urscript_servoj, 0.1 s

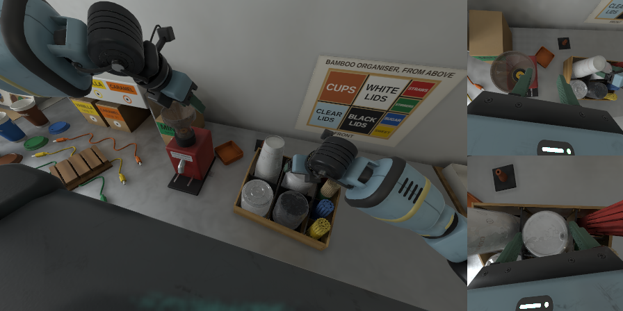R joints 71 28 -68 108 -141 89 61, 511 -94 131, 48 7 -88, 14 -99 0, 91. L joints 127 63 -98 126 -101 71 53, 469 244 342, 56 -15 -82, -25 -97 0, 49. Torso joints 493. Base. Head 17 49. Camera 121 23 594, 63 19 -75, 29 -96 0
servoj([1.2377, 0.4969, -1.1890, 1.8873, -2.4672, 1.5497, 1.0589]) # right
rq_move(43) # right
servoj([2.2214, 1.0994, -1.7155, 2.2068, -1.7624, 1.2413, 0.9184]) # left
rq_move(141) # left
set_torso([0.493])
set_base([0.000, 0.000, 0.0000])
set_head([0.2988, 0.8504])

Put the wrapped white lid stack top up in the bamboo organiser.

rq_move(13) # right
set_head([0.2972, 0.8492])
